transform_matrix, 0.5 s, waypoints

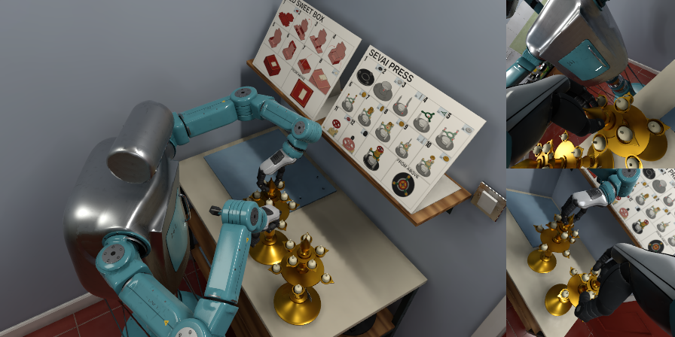R 409 -107 410, 0 0 -100, 62 78 0, 30, tips 15 15 107, 16 78 107, 6 43 74. L 423 133 351, 0 -1 -100, 88 48 -1, 23, tips 17 -27 124, 24 -65 125, 7 -65 126. Base. Camera 415 -790 1347, -4 71 -71, 100 5 -1
right matrix: -0.782 0.623 0.001 0.409 0.623 0.782 -0.002 -0.107 -0.002 -0.001 -1.000 0.410; gripper: 0.030; thumb: 0.015 0.015 0.107; index: 0.016 0.078 0.107; middle: 0.006 0.043 0.074
left matrix: -0.477 0.879 -0.001 0.423 0.879 0.477 -0.015 0.133 -0.012 -0.008 -1.000 0.351; gripper: 0.023; thumb: 0.017 -0.027 0.124; index: 0.024 -0.065 0.125; middle: 0.007 -0.065 0.126
base: 0.000 0.000 0.000

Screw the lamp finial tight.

right matrix: -0.782 0.623 0.001 0.408 0.623 0.782 -0.002 -0.108 -0.002 -0.001 -1.000 0.410; thumb: 0.016 0.015 0.107; middle: 0.006 0.044 0.074
left matrix: -0.836 0.548 -0.001 0.423 0.548 0.836 -0.002 0.132 -0.001 -0.002 -1.000 0.351; gripper: 0.028; thumb: 0.017 -0.024 0.125; index: 0.024 -0.068 0.125; middle: 0.007 -0.068 0.126
